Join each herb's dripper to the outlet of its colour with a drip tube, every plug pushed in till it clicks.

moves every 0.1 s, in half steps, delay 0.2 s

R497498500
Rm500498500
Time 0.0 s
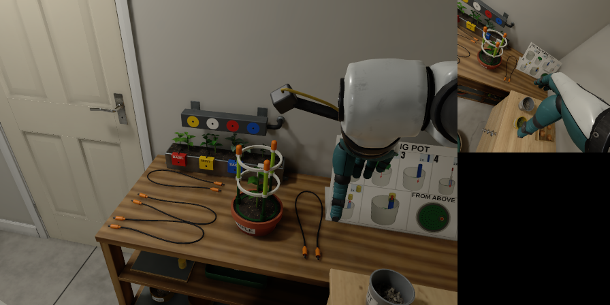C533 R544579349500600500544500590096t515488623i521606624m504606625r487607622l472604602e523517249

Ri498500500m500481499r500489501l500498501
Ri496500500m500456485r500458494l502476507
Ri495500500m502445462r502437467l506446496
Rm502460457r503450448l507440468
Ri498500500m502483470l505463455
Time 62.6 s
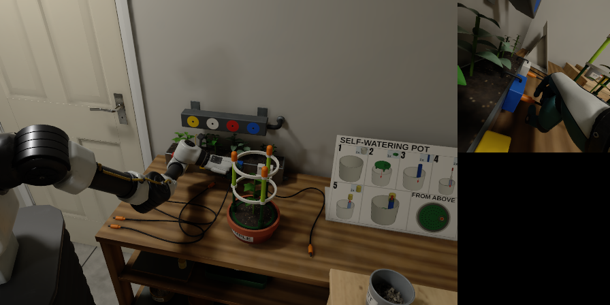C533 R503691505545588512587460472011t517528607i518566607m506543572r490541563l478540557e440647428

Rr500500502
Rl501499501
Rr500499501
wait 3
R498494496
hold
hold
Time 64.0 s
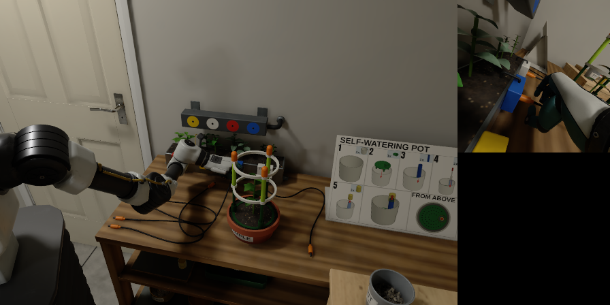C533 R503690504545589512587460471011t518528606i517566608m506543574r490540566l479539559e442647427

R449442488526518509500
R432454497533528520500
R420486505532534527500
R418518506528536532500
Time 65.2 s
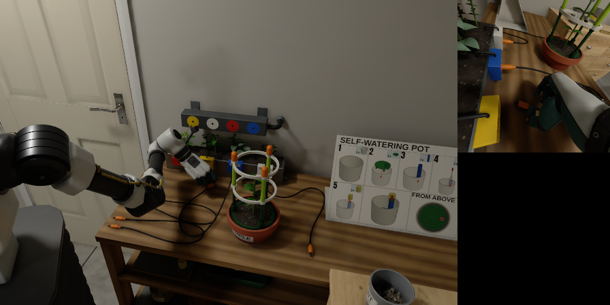C533 R477694502524594525573500432011t517528606i517566608m506543574r490540566l479539559e436650427

hold
hold
R500508497500494500500
R501522496500488500500
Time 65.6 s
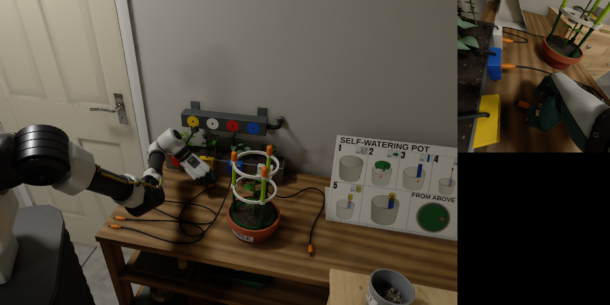C533 R477694502523594525573500432011t517528606i517566608m506543574r490540566l479539559e436650428

R502530494500484500500
R501532496500486500500
R500528497500492500500
R500522497
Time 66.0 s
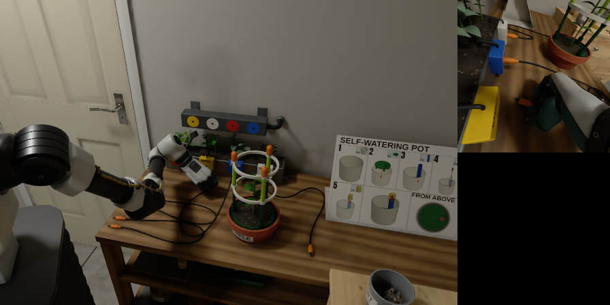C533 R478699502521594527579500439011t518528606i517566608m506543574r490540566l479539559e437651425

R498516499
R498510499
hold
hold
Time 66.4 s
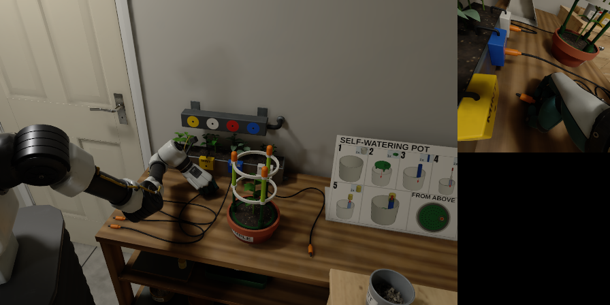C533 R478705502520594527580500440011t517528606i517566608m506543574r490540566l479539559e435652424

Rt500504500i501495500
hold
Rt500504500i501495500
Ri500495500
Rt500502500i500495500
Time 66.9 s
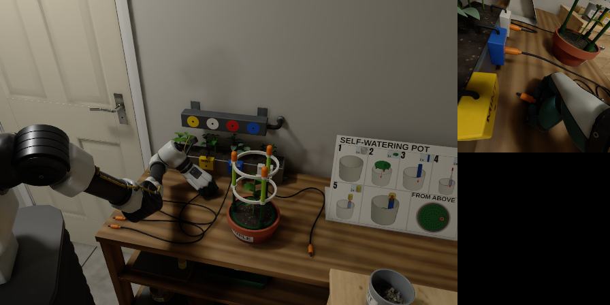C533 R478705502520594527580500440007t518531606i518563608m506543574r490540566l479539559e435652424

Rt500502500i500495500
Rt500503500i501495500
Rt500503500i501495500
Rt500499500i500499500
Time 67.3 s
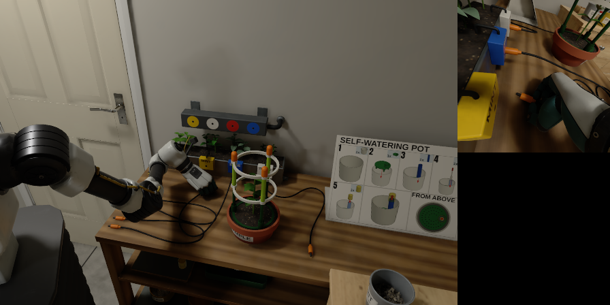C533 R478705502520594527580500440001t518534606i518557608m506543574r490540566l479539559e435652424

Rt500501498i500498498m500500499r500500499
Rt501505497i501494496m500500497r500500497l500500498
Rt500507497i501493496l501500497
Rt501504498i501496498m500500497r500500497
